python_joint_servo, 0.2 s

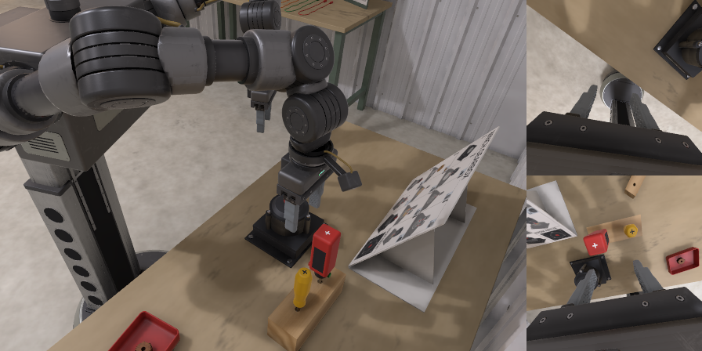R joints 120 15 -124 75 -73 34 -10, 614 -208 1121, 0 0 -100, -39 -92 0, 66. L joints 112 30 -109 126 -73 11 4, 432 200 1032, -1 0 -100, 0 -100 0, 59. Torso joints 774. Base. Camera 662 -694 1616, -19 74 -65, 97 26 2
right.servo_j([2.098, 0.260, -2.166, 1.310, -1.273, 0.599, -0.182])
right.gripper.move(0.066)
left.servo_j([1.959, 0.532, -1.907, 2.197, -1.265, 0.198, 0.069])
left.gripper.move(0.059)
torso.move(0.774)
base.move(0.000, 0.000, 0.000)

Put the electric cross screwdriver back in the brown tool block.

right.servo_j([2.103, 0.261, -2.174, 1.314, -1.267, 0.608, -0.181])
left.servo_j([1.960, 0.531, -1.907, 2.196, -1.266, 0.200, 0.070])
